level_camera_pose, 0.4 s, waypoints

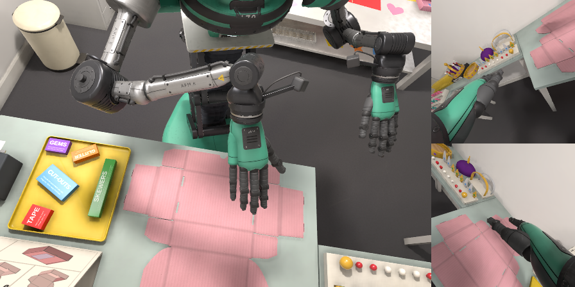R 124 540 200, 0 100 0, 19 0 -98, 50, tips 79 76 90, 26 138 103, 4 145 111, -16 134 108, -35 115 95. L 471 613 370, 0 100 0, -19 0 98, 28, tips 55 -104 75, 26 -140 101, 5 -153 102, -18 -144 97, -40 -121 88. Base. Camera 1524, 9 90 42, 99 -10 0
R531635300500600500519500402050t500500500i500500500m500500500r500500500l500500500 L618653343500600500481500598028t500500500i500500500m500500500r500500500l500500500 B500500500

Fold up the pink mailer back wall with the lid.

R531635300500600500519500402029t476528485i501505494m501508492r498511489l496507492 L618653343500600500481500598029i500497496m500501500l499498497
